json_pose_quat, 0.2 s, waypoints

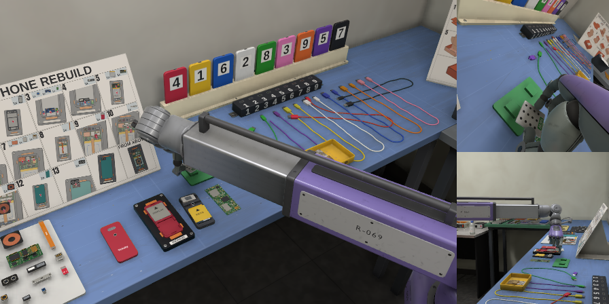R 673 -309 52, -1 -1 -100, -47 -88 1, 12, tips 17 25 104, 17 71 105, 7 32 72, -8 29 66, -17 31 58. Base. Camera 363 553 851, 18 -75 -63, -96 -26 3
{"arm": {"position": [0.673, -0.309, 0.052], "rotation": [0.004, 0.970, -0.241, -0.003], "gripper": 0.012, "thumb": [0.017, 0.025, 0.104], "index": [0.017, 0.071, 0.105], "middle": [0.007, 0.032, 0.072], "ring": [-0.008, 0.029, 0.066], "little": [-0.017, 0.031, 0.058]}, "base": [0.000, 0.000, 0.000]}

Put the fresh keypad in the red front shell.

{"arm": {"position": [0.672, -0.295, 0.053], "rotation": [0.001, 0.995, -0.100, -0.002], "gripper": 0.000, "thumb": [0.017, 0.029, 0.103], "index": [0.017, 0.066, 0.104], "ring": [-0.008, 0.029, 0.065], "little": [-0.016, 0.031, 0.059]}}
